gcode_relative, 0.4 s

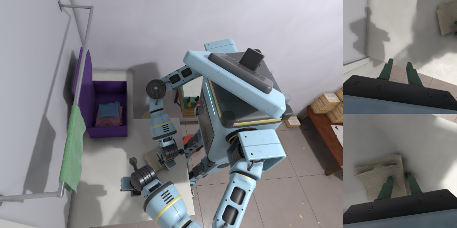R 263 102 14, 3 -5 -100, -49 87 -6, 38. L 447 267 210, 25 -8 -96, -97 0 -26, 36. Base. Camera 419 498 1139, -18 -54 -82, -98 12 13

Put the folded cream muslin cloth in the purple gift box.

T1 G91 G1 X1.9 Y-3.5 Z-0.3 A-0.3 B-0.1 C0.1 S30.0
